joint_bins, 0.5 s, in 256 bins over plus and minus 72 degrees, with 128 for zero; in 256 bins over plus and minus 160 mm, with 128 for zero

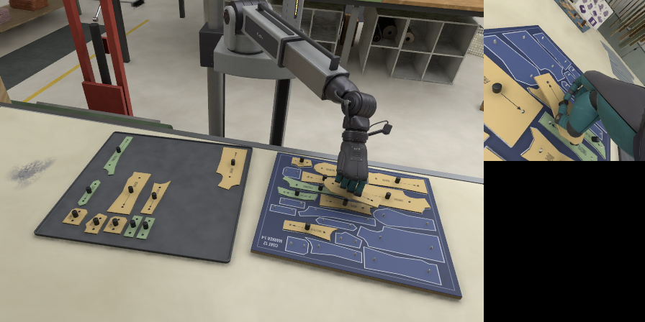R joints -32 87 210 -21 -57 37, 743 377 56, -2 -2 -100, 100 2 -2, 0, tips 18 36 104, 19 59 104, 7 32 74, -8 29 67, -17 30 59. Torso joints 599. Base. Camera 1451 154 685, -78 -8 -62, -14 99 4

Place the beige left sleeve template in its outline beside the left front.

122 128 188 142 134 102 1 128 128 128 128 128 128 128 128 128 128 128 128 128 128 128 128 128 128 128
